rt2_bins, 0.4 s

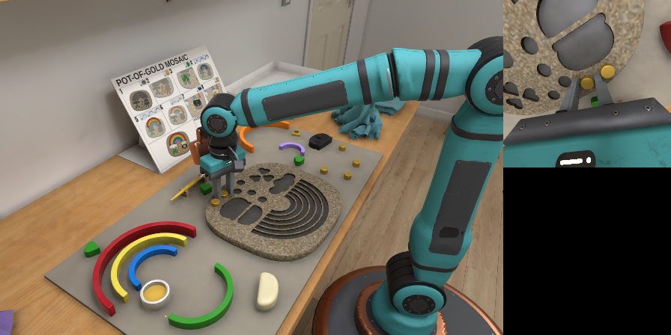R 489 332 44, 0 0 -100, -1 100 1, 28. Camera -124 783 645, 61 -55 -57, -65 -76 2

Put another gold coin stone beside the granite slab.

0 127 110 150 128 128 128 189
